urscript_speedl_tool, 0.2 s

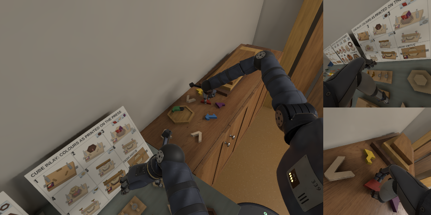R 251 812 959, 0 100 0, 42 0 91, 28, tips 15 25 124, 24 67 125, 6 68 125, -10 40 64, -21 39 58. L -111 596 278, 0 100 0, 99 0 -10, 96, tips 15 12 123, 21 -106 124, 4 -106 125, -13 -107 122, -28 -104 102. Camera 1651, -5 66 75, 100 8 0

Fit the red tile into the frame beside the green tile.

speedl(in_tool([0.001, 0.001, -0.013, 0.00, 0.00, 0.00]), a=5) # right
rq_move(223) # right
set_thumb([0.002, 0.013, -0.006]) # right
set_index([0.000, -0.013, -0.002]) # right
set_middle([0.001, -0.013, -0.002]) # right
set_ring([0.000, 0.000, -0.007]) # right
set_little([0.003, 0.000, -0.008]) # right
speedl(in_tool([0.000, 0.000, 0.000, 0.00, 0.00, 0.00]), a=5) # left
rq_move(0) # left
set_thumb([0.000, 0.000, 0.000]) # left
set_index([0.000, 0.000, 0.000]) # left
set_middle([0.000, 0.000, 0.000]) # left
set_ring([0.000, 0.000, 0.000]) # left
set_little([0.000, 0.000, 0.000]) # left
